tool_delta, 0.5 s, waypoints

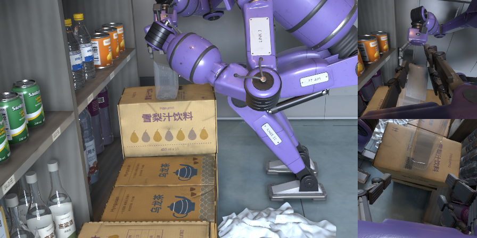R -66 398 1724, 1 83 -56, -100 0 -3, 112. L -66 286 1560, 2 14 99, 95 -32 3, 42. Camera 916, -2 36 93, 100 6 0

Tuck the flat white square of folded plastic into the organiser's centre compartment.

R500500500500500500500 L505498541492506508499
